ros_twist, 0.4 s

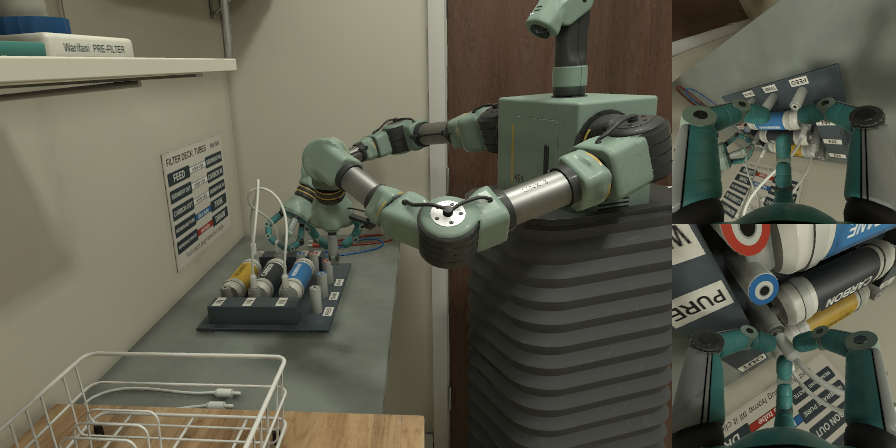R 578 -450 89, 58 24 -78, 71 34 62, 19, tips 0 -17 130, 15 10 131, -15 9 130. L 504 -105 174, -13 -41 -90, 28 86 -43, 32, tips 0 24 133, 21 -13 132, -21 -13 133. Base. Camera 777 1004 552, -23 -93 -27, -96 26 -6

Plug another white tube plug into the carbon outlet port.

right_twist: {linear: {x: 0.001, y: 0.002, z: 0.021}, angular: {x: -0.23, y: 0.56, z: 0.00}}
right_gripper: {position: 0.021}
right_thumb: {thumb_x: 0.000, thumb_y: -0.006, thumb_z: 0.002}
right_index: {index_x: 0.003, index_y: 0.000, index_z: 0.002}
right_middle: {middle_x: -0.004, middle_y: 0.000, middle_z: 0.003}
left_twist: {linear: {x: 0.001, y: 0.000, z: 0.000}, angular: {x: 0.00, y: 0.00, z: 0.00}}
left_gripper: {position: 0.032}
left_thumb: {thumb_x: 0.000, thumb_y: 0.000, thumb_z: 0.000}
left_index: {index_x: 0.000, index_y: 0.000, index_z: 0.000}
left_middle: {middle_x: 0.000, middle_y: 0.000, middle_z: 0.000}
cmd_vel: {linear: {x: 0.000, y: 0.000}, angular: {z: 0.000}}
